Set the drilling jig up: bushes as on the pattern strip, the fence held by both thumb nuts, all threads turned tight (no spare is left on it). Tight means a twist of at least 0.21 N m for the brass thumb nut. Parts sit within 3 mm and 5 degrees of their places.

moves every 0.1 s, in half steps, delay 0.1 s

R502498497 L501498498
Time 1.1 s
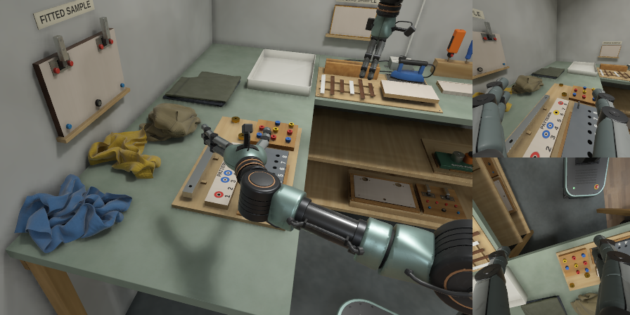C537 R611587486500600500450500414126t500425646i512574647m488574647e669473487 L507601409484507598599506516126t500575645i512426647m488426647e586590312

B500500504
B500500513
B500500527
B499499541
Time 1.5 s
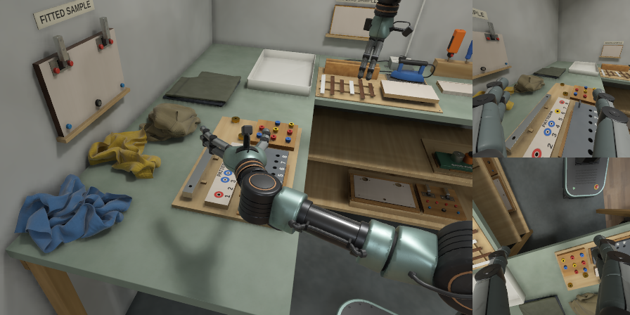C537 R606587485500600500453500412126t500425646i512574647m488574647e664473488 L506601404480507598598506519126t500575645i512426647m488426647e588590310

B499499552
B499499561
B500499571
B499499575
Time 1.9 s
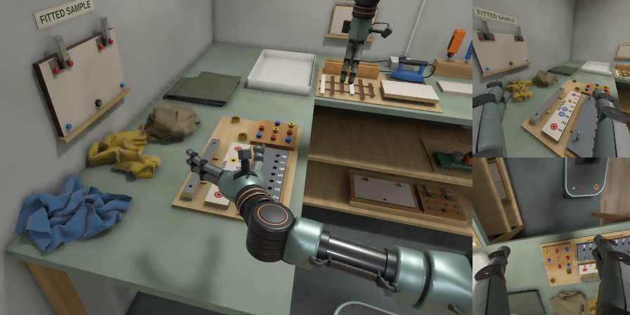C537 R585587476500600500469500405126t500425646i512574647m488574647e642473489 L500601379464507593593506536126t500575645i512426647m488426647e597590301

B499499579
B499499577
B499499576
B499499572
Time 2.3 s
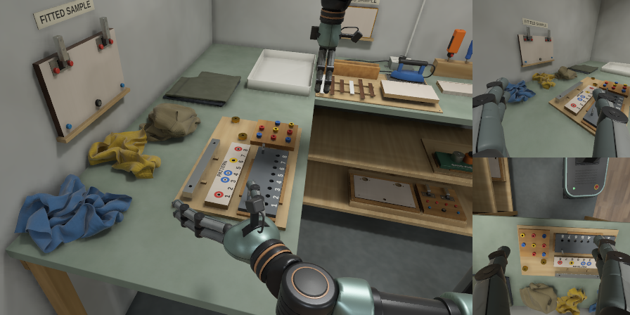C537 R561587458500600500491500400126t500425646i512574647m488574647e612473484 L499601345444507583583506556126t500575645i512426647m488426647e612590291

B499499565
B499499555
B500499544
B500499533
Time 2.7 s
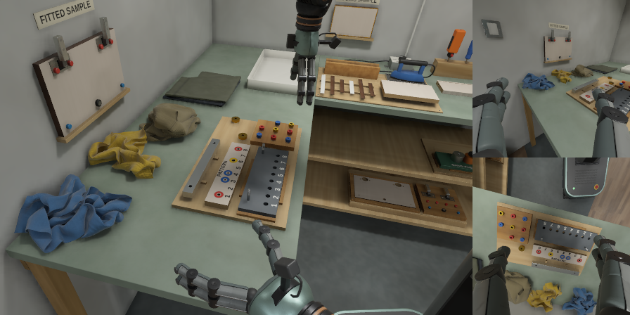C537 R545587443500600500508500400126t500425646i512574647m488574647e592473476 L504601320431507572572506569126t500575645i512426647m488426647e624590286

B500500518
hold
hold
hold
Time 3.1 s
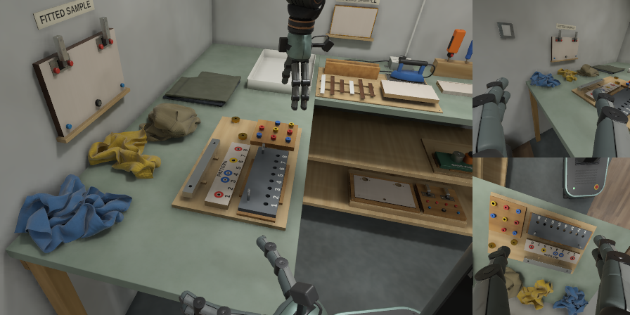C537 R543587439500600500511500401126t500425646i512574647m488574647e588473475 L505601316429507570570506571126t500575645i512426647m488426647e626590285

hold
hold
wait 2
R503498495497502501500
R503500488493506500500
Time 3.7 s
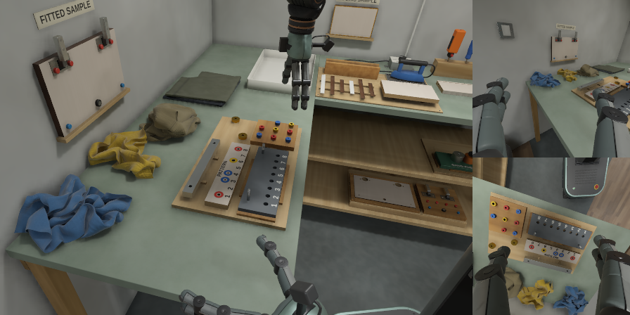C537 R543587439500600500511500401126t500425646i512574647m488574647e589474475 L505601316429507570570506571126t500575645i512426647m488426647e626590285

R500500479487510502500
R497502470482516503500
R494500462475522504500
R489498455467526504500
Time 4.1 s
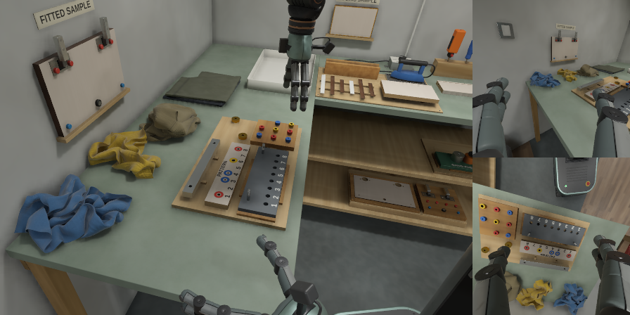C537 R542588434498599489502489401126t500425646i512574647m488574647e590476477 L505601316429507570570506571126t500575645i512426647m488426647e626590285

R484494449462530506500
R478490446459536506500
R469484442455544506500
R460476446452550507500
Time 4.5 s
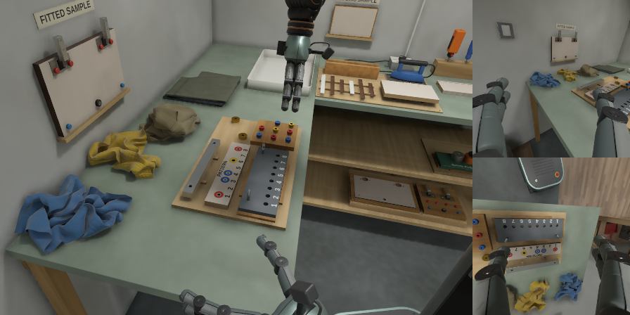C537 R538586423489593464479462410126t500425646i512574647m488574647e593482482 L505601316429507570570506571126t500575645i512426647m488426647e626590285

R450470455449554507500
R441462466445562507500
R435460485444566504500
R426458503441572505500
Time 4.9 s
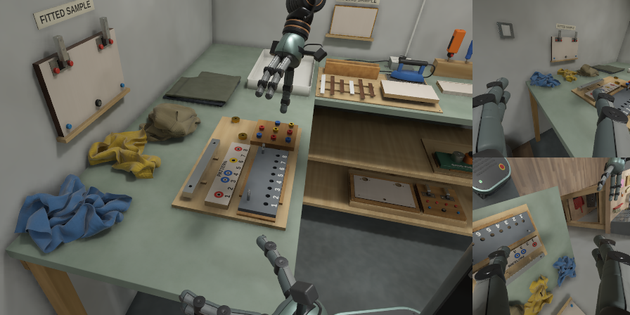C537 R525580414466574441450433445126t500425646i512574647m488574647e598492487 L505601316429507570570506571126t500575645i512426647m488426647e626590285

R425462526442576503500
R428470548443582499500
R434482570441586494500
R447500592443590490500e539574516
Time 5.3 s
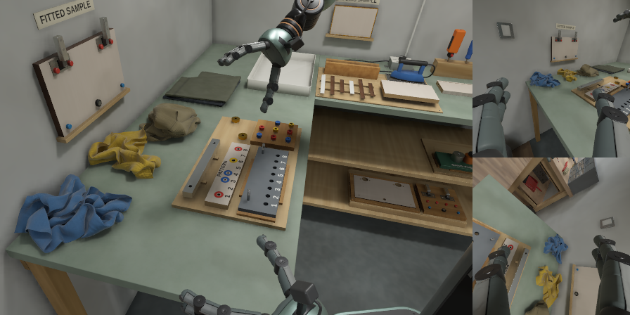C537 R508573421432549445436424510126t500425646i512574647m488574647e605505492 L505601316429507570570506571126t500575645i512426647m488426647e626590285

R465520607446590485500e544578512
R485544616448592479500e543576506
R509566619449592473500e540574503
R533586614455590467500e539572497
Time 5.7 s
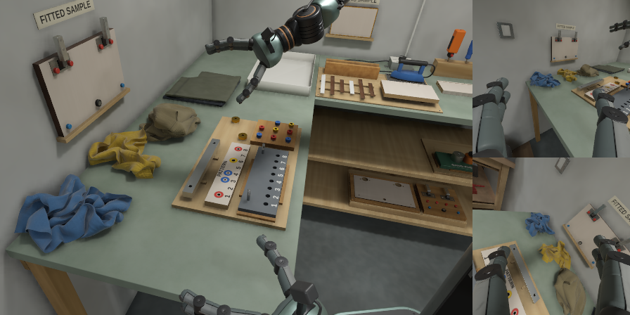C537 R500579444413544480456448574126t500425646i512574647m488574647e614521494 L505601316429507570570506571126t500575645i512426647m488426647e626591285

R553598607462584462500e536566493
R568600598474572457500
R575594586489556452500
R573582577502538448500
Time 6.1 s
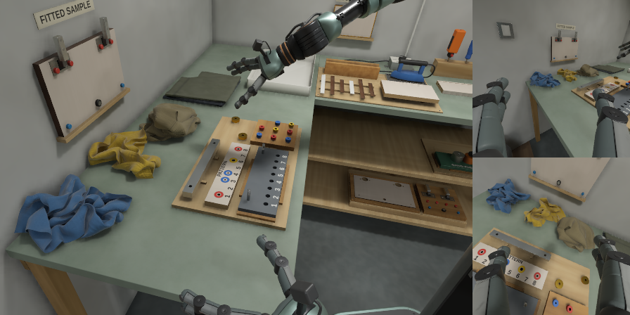C537 R511600467427567514496476597126t500425646i512574647m488574647e620532492 L505601316429507570570506571126t500575645i512426647m488426647e626590285

R558558559511516453500
R546538548514500457500
R540528535509492461500
R536524526505486464500
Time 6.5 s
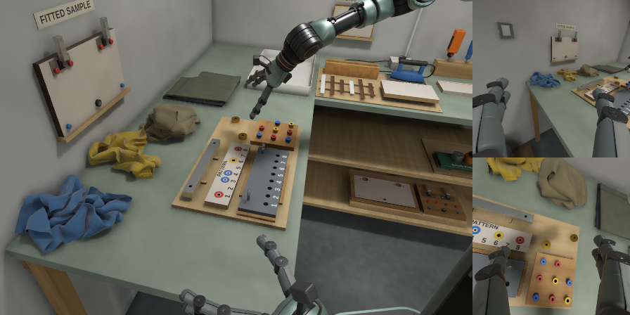C537 R523613480454585525497470595126t500425646i512574647m488574647e621539490 L505601316429507570570506571126t500575645i512426647m488426647e626590285

R537522517502484464500
R535520507497482466500
R532518500493482468500
R533516496491480472500
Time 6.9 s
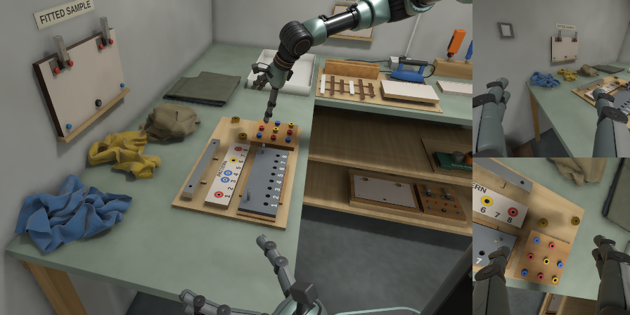C537 R530619483474594521478473594126t500425646i512574647m488574647e620543489 L505601316429507570570506571126t500575645i512426647m488426647e626590285

R530512492490480473500
R525508489490482478500
R522506485488482481500
R522504485488484484500
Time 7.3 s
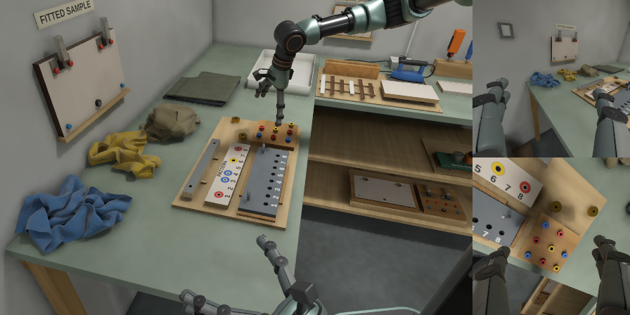C537 R536622481490599511462486591126t500425646i512574647m488574647e619547487 L505601316429507570570506571126t500575645i512426647m488426647e626590285

R520502486489486487500
R514500487490486489500
R511498490491488492500
R510498492494492494500
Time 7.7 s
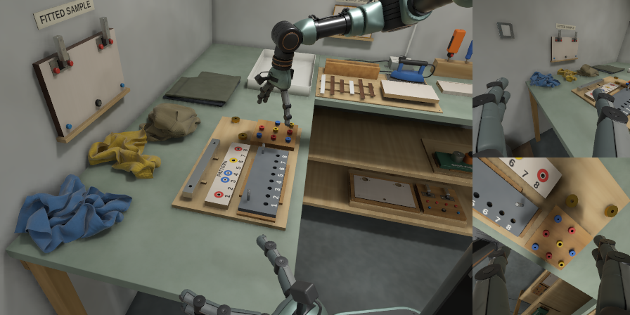C537 R539623478498600502451497587126t500425646i512574647m488574647e618548486 L505601316429507570570506571126t500575645i512426647m488426647e626590285

R507498492497496498500
R505498496498498499500
hold
hold
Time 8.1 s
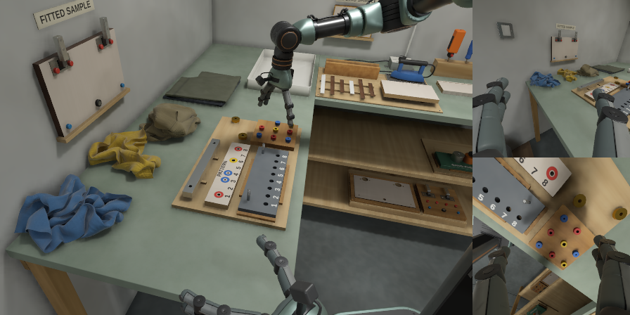C537 R540623478500600500449500586126t500425646i512574647m488574647e618549486 L505601316429507570570506571126t500575645i512426647m488426647e626590285

hold
hold
hold
R505494496
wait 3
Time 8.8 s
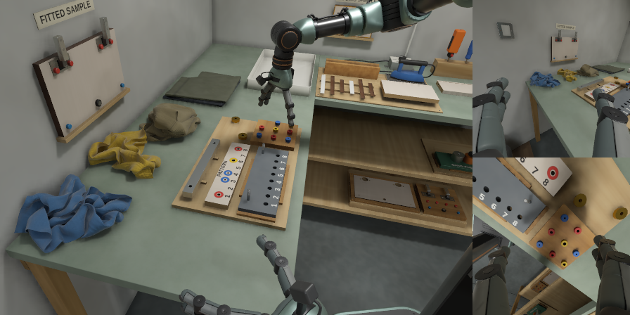C537 R541623477500600500449500586126t500425646i512574647m488574647e618548486 L505601316429507570570506571126t500575645i512426647m488426647e626590285

R503506499t500508500i500492500m500492500
R503516499t500512500i500488500m500488500
R502520497t500511500i500489500m500489500
R502520497t500509499i500490499m500490499
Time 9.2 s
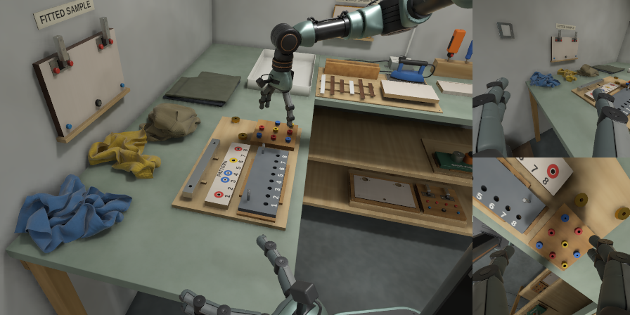C537 R540626477500600500449500586110t500436646i512563647m488563647e618551484 L505601316429507570570506571126t500575645i512426647m488426647e626590285

R503520499t500507500i500489500m500489500
R503520499t500506500i500489500m500489500
R503520499t500506500i500488500m500488500
R503520499t500507500i500489500m500489500
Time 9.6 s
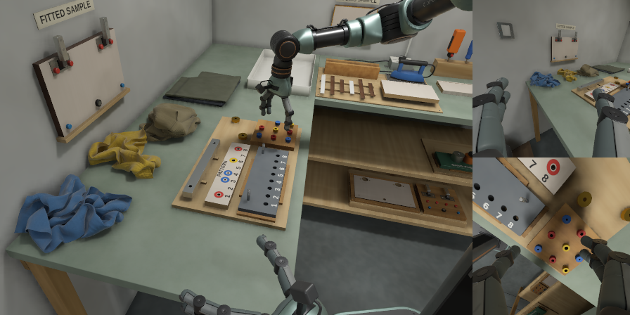C537 R541630477500600500449500586090t500444646i512550647m488550647e619556482 L505601316429507570570506571126t500575645i512426647m488426647e626590285

R502520497t500507500i500489500m500489500
R502520497t500508500i500488500m500488500
R503520499t500508500i500488500m500488500
R503520499t500509500i500488500m500488500
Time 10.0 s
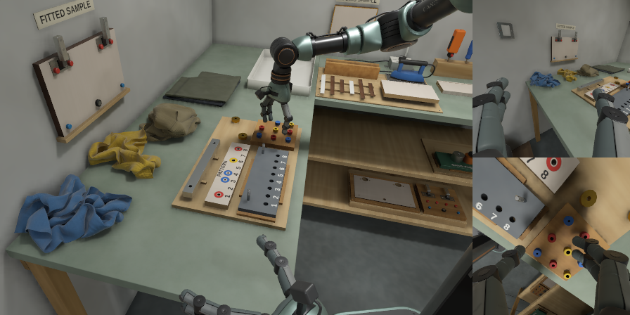C537 R541635477500600500449500586067t500452646i512537647m488537647e619560479 L505601316429507570570506571126t500575645i512426647m488426647e626590285

R503520499t500509500i500495500m500495500
R501516498t500509500i500495500m500495500
R501510498t500512500i500496500m500496500
Rt500508500i500499500m500499500
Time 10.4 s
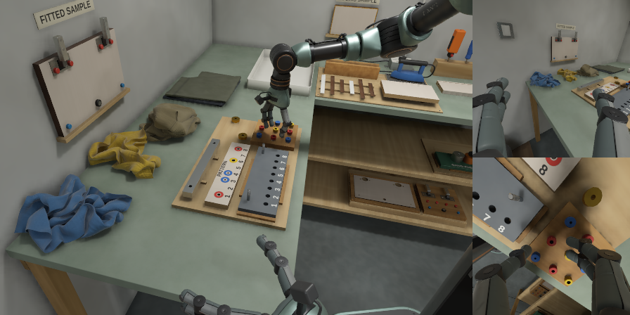C537 R540639477500600500449500586049t500463646i512530647m488530647e618563476 L505601316429507570570506571126t500575645i512426647m488426647e626590285

Rt500508498i500492498m500492498
R504496498t500503500i500498500m500498500
Rt500508498i500494499m500494499
Rt500516496i500489497m500489497
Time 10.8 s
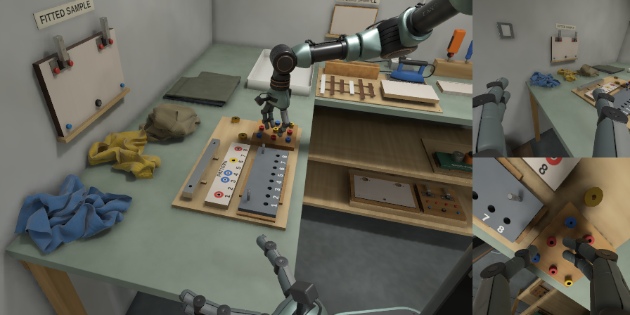C537 R541639477500600500449500586037t500471645i512525646m488525646e618563477 L505601316429507570570506571126t500575645i512426647m488426647e626590285

R501500498t500504500i500498500m500498500
R501512498t500502502i500497501m500497501
R503524499t500500503i500499502m500499502
R504532498500502500500i500497501m500497501
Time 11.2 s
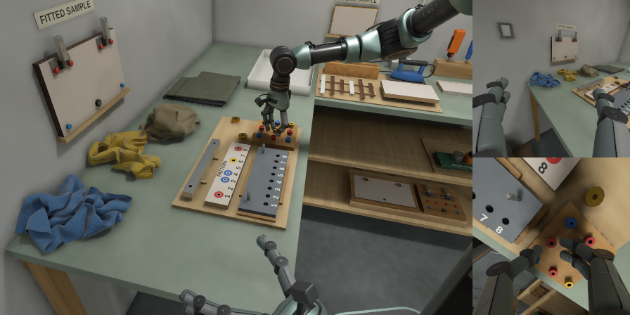C537 R541642477500600500449500586025t500478645i512520646m488520646e618565475 L505601316429507570570506571126t500575645i512426647m488426647e626590285

R504530498t500505500i500496500m500496500
R502516497t500506500i500495500m500495500
R501504498t500506500i500495500m500495500
Rt500505500i500495500m500495500
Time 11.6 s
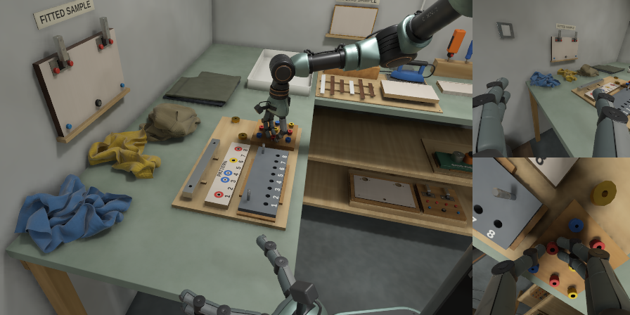C537 R541646477500600500449500586014t500484646i512515647m488515647e618568472 L505601316429507570570506571126t500575645i512426647m488426647e626590285

Rt500506500i500495500m500495500
Rt500504498i500498499m500498499
Rt500510495i500494497m500494497
Rt500516492i500489495m500489495
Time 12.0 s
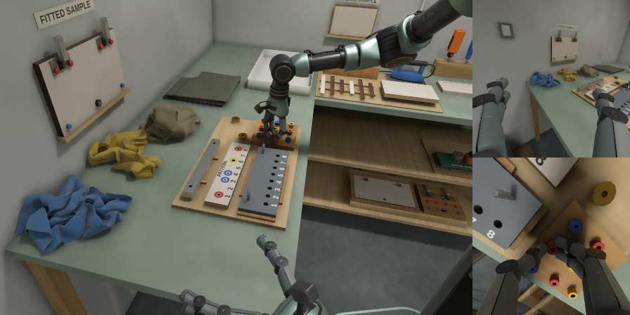C537 R541646477500600500449500586010t500486646i512514647m488514647e618568472 L505601316429507570570506571126t500575645i512426647m488426647e626590285

Rt500517492i500487494m500487494
Ri500487495m500487495
Rt500515493
R502486497i500487495
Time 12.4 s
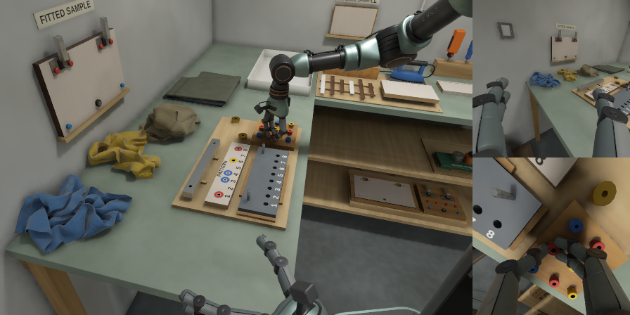C537 R541646477500600500449500586008t500488645i512513646m488513646e618568472 L505601316429507570570506571126t500575645i512426647m488426647e626590285

R503472495
R501452487
R497438473
R492448447
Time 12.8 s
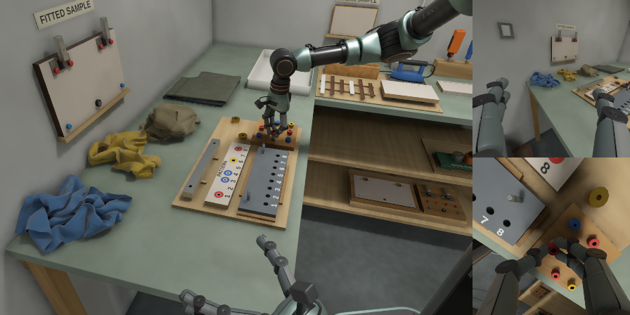C537 R540638474500600500449500586008t500488645i512513646m488513646e619564476 L505601316429507570570506571126t500575645i512426647m488426647e626590285

R490472422
R485488399
R483494390
R482498388
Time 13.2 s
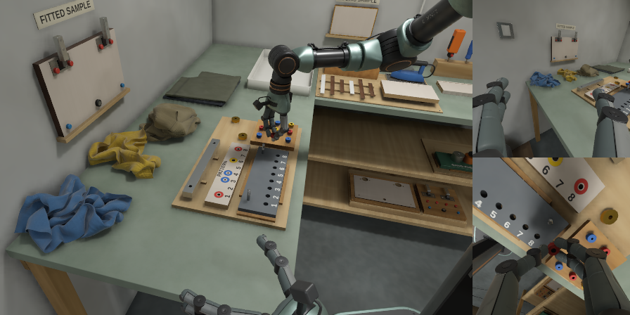C537 R537634456500600500449500586008t500488645i512513646m488513646e616573466 L505601316429507570570506571126t500575645i512426647m488426647e626590285

R481498385
R483498386
R483496386
R481498385
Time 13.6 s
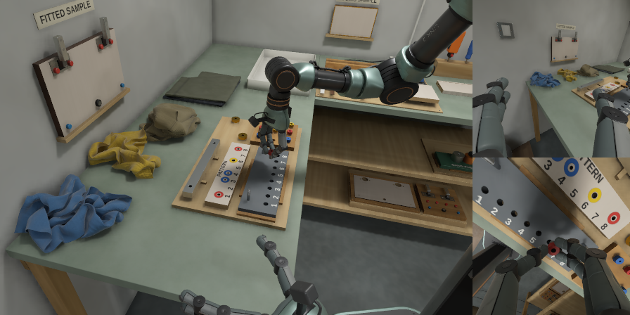C537 R533634432500600500449500586008t500488645i512513646m488513646e612586443 L505601316429507570570506571126t500575645i512426647m488426647e626590285

R482498388
R485500391
R485502399
R488514417
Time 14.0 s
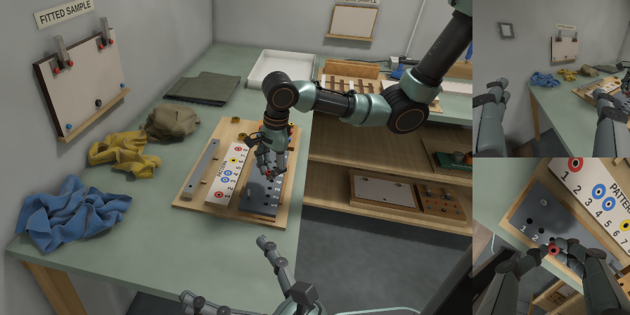C537 R530635409500600500449500586008t500488645i512513646m488513646e608590418 L505601316429507570570506571126t500575645i512426647m488426647e626590285

R492526438
R495528465
R498522483
hold
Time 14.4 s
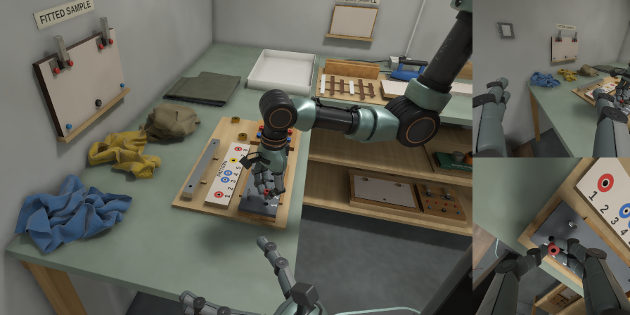C537 R528640400500600500449500586008t500488645i512513646m488513646e607590408 L505601316429507570570506571126t500575645i512426647m488426647e626590285

hold
R502498501
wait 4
R501500503
hold
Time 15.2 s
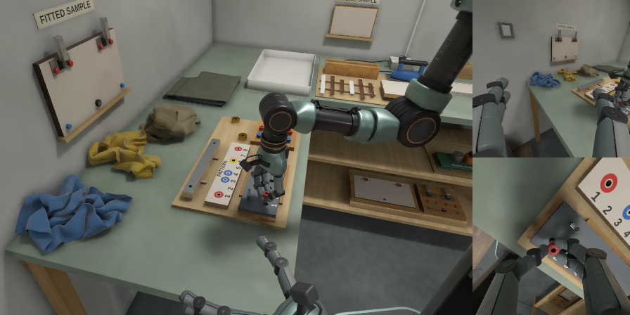C537 R528641400500600500449500586008t500488645i512513646m488513646e607590408 L505601316429507570570506571126t500575645i512426647m488426647e626590285

R501498503
hold
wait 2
R503502499
R504506498
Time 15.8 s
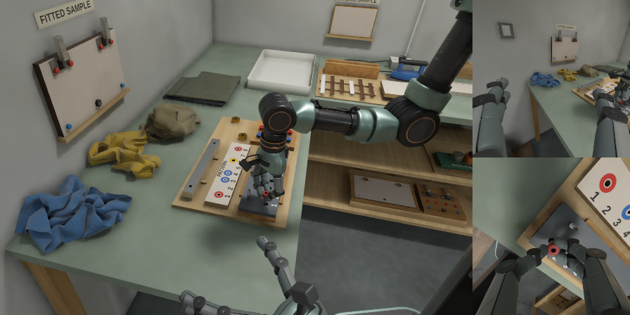C537 R528641400500600500449500586008t500488645i512513646m488513646e607590409 L505601316429507570570506571126t500575645i512426647m488426647e626590285

R504510498
R503510499
R503508499
R502508501
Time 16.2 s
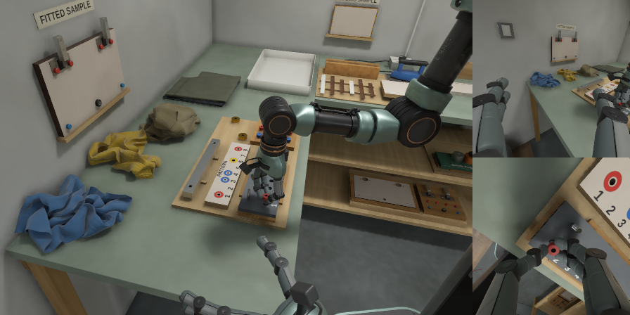C537 R528643399500600500449500586008t500488645i512513646m488513646e607590408 L505601316429507570570506571126t500575645i512426647m488426647e626590285

R502508501
R502510501
R503510499
R502508501
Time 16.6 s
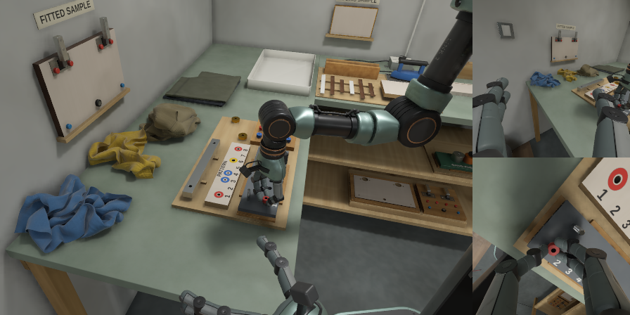C537 R528645399500600500449500586008t500488645i512513646m488513646e607590408 L505601316429507570570506571126t500575645i512426647m488426647e626590285

hold
R502500501
hold
hold
Rt500507497i500493497m500493497
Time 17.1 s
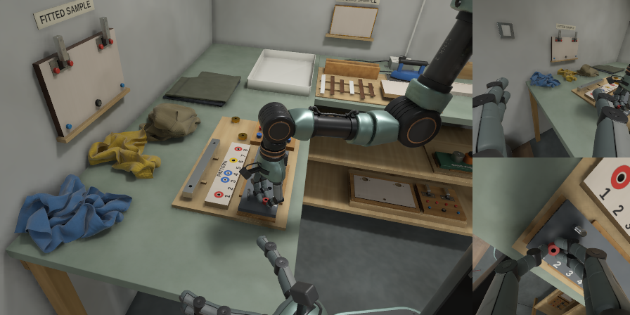C537 R528646400500600500449500586008t500488645i512513646m488513646e608590409 L505601316429507570570506571126t500575645i512426647m488426647e626590285

R502500501t500499500i500499500m500499500
Rt500499500i500502500m500502500
R502496501t500498500i500503500m500503500
R502488501t500497500i500504500m500504500
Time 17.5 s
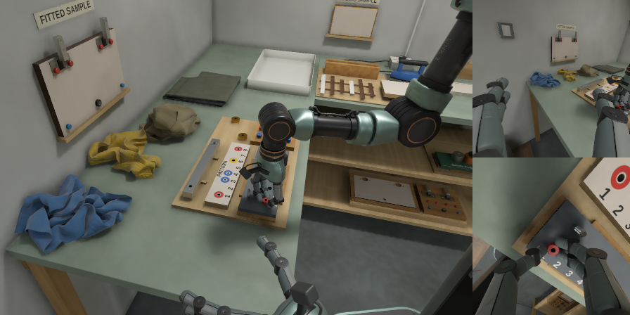C537 R528646400500600500449500586013t500485645i512515646m488515646e607590409 L505601316429507570570506571126t500575645i512426647m488426647e626590285

R502474504t500491500i500508500m500508500
R502452517t500491500i500508500m500508500
R502438536i500506500
R502450564
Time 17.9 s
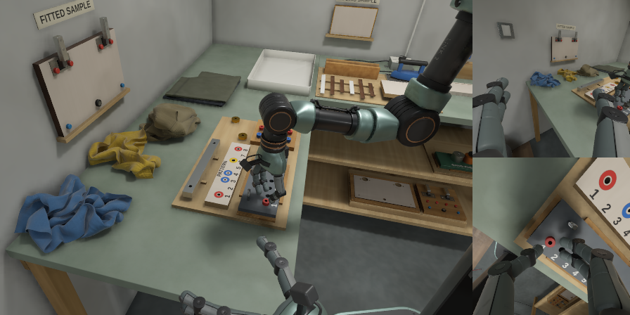C537 R528638403500600500449500586029t500477645i512523646m488522646e607590412 L505601316429507570570505571126t500575645i512426647m488426647e626590285

R502472587
R503490606500500500500
R505494614
R505498614
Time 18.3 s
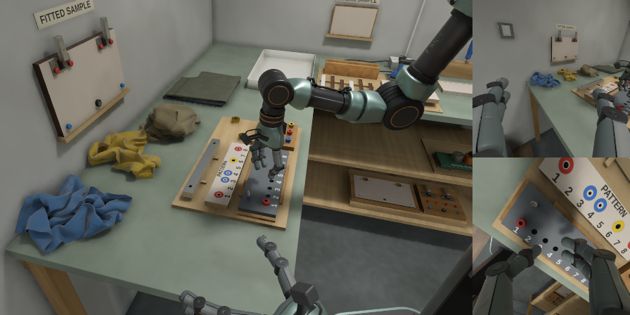C537 R528634423500600500449500586031t500476645i512524646m488523646e607588432 L505601316429507570570506571126t500575645i512426647m488426647e626590285

R505498614
R502498615
R502498615
R504500616
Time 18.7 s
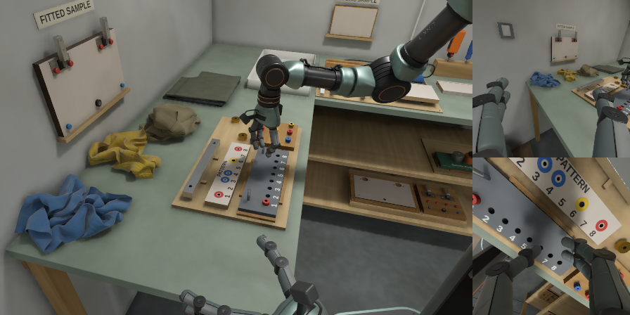C537 R528634447500600500449500586031t500476645i512524646m488524646e608580454 L505601316429507570570506571126t500575645i512426647m488426647e626590285

R505498614
R504500611
R502504603501498503500
R502520587
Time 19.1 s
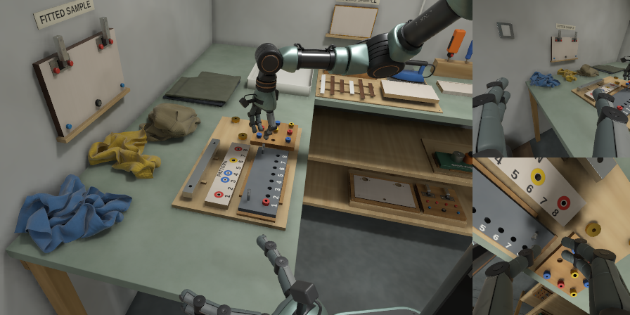C537 R529635470500600500449500586031t500476645i512524646m488524646e608570467 L505601316429507570570506571126t500575645i512426647m488426647e626590285

R504532565
R502530536
R503520515
R502510504
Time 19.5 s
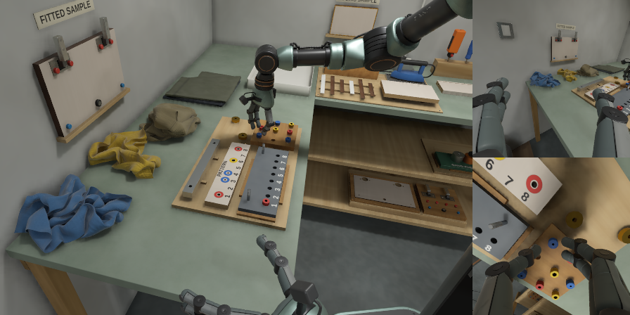C537 R528641480499600500449500586031t500476645i512524646m488524646e607569468 L505601316429507570570506571126t500575645i512426647m488426647e626590285

hold
hold
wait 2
R502498497
R503496495
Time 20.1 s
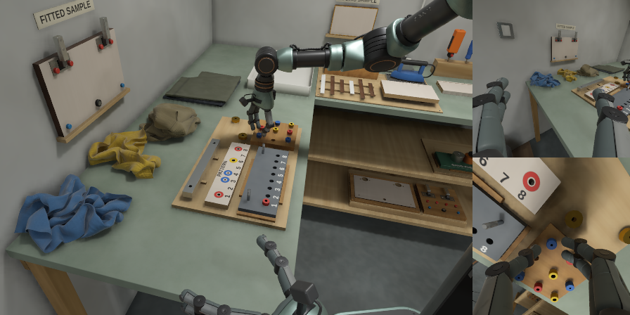C537 R529642480499600500449499586031t500476645i512524646m488524646e607569468 L505601316429507570570506571126t500575645i512426647m488426647e626590285

hold
hold
hold
R501508498501500498500t500504500i500495500m500496500
R501516498
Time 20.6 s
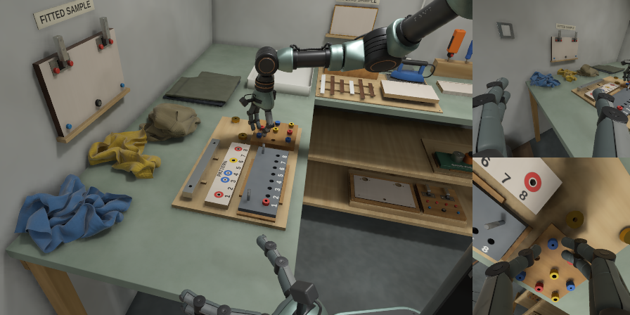C537 R529642480499600500449499586031t500476645i512524646m488524646e607569467 L505601316429507570570506571126t500575645i512426647m488426647e626590285

R501520498t500504500m500496500
R502516501500502500500t500504500i500495500m500496500
Rt500504500i500495500m500496500
R504502498t500504500m500496500
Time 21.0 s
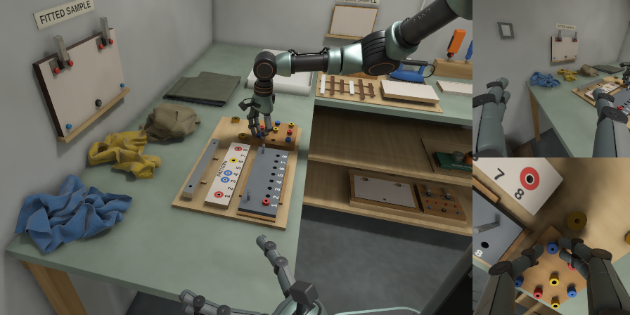C537 R529646480500600500449500586021t500481645i512518646m488519646e605571465 L505601316429507570570506571126t500575645i512426647m488426647e626590285

Rt500504500i500495500m500496500
Rt500504500i500495500m500496500
Rt500504500i500495500m500496500
R503494499t500499500i500500499m500495500
